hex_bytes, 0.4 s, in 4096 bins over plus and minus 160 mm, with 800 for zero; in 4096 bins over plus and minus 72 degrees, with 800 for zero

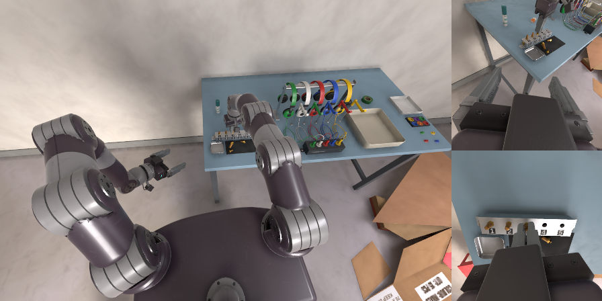R 40 782 635, -2 99 10, 95 -2 31, 7. L -225 694 397, 58 45 68, 75 3 -66, 94. Camera 842, 0 84 54, 100 0 0

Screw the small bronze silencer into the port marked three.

80080180C802807D71FF3800800800800800800000
